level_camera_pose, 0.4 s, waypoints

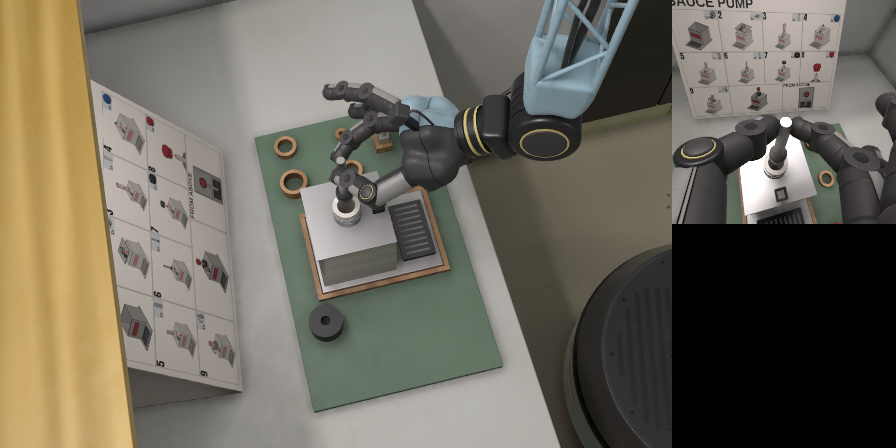R -58 1020 552, -85 52 7, 5 -6 100, 6, tips 0 -16 174, 30 95 176, 0 14 177, -30 95 176. Camera 1307, -6 91 41, 100 7 0
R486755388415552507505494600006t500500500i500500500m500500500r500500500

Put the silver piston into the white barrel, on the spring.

R486757387415552507505495600000t500528485m500457473
